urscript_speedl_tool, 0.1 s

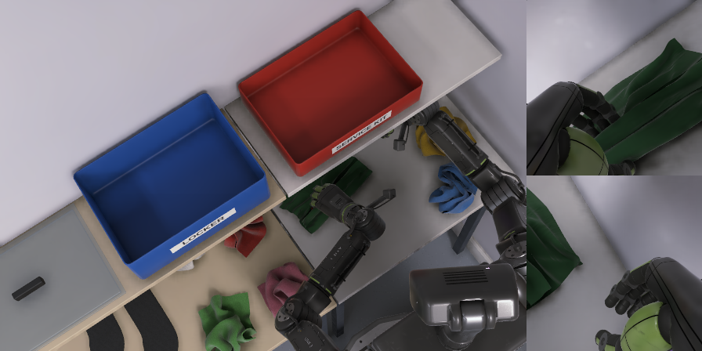R 128 1855 858, -1 100 1, -91 -1 42, 26, tips 15 26 124, 21 67 125, 4 68 125, -12 69 122, -28 70 109. L 1 1911 678, -16 97 17, 66 23 -72, 42, tips 15 -20 124, 21 -77 126, 4 -77 126, -12 -72 122, -28 -71 110. Base. Camera 1932, -9 92 37, 100 10 0

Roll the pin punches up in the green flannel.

speedl(in_tool([0.000, 0.000, 0.000, 0.00, 0.00, 0.00]), a=5) # right
rq_move(185) # right
set_thumb([0.000, 0.000, 0.000]) # right
set_index([0.000, 0.000, 0.000]) # right
set_middle([0.000, 0.000, 0.000]) # right
set_ring([0.000, 0.000, 0.000]) # right
set_little([0.000, 0.000, 0.000]) # right
speedl(in_tool([0.002, -0.009, -0.008, -0.12, 0.00, 0.00]), a=5) # left
rq_move(182) # left
set_thumb([-0.007, 0.074, -0.001]) # left
set_index([0.003, -0.065, 0.003]) # left
set_middle([0.000, -0.040, 0.000]) # left
set_ring([0.010, -0.049, 0.000]) # left
set_little([-0.001, -0.064, 0.000]) # left
set_base([0.000, 0.000, 0.00])
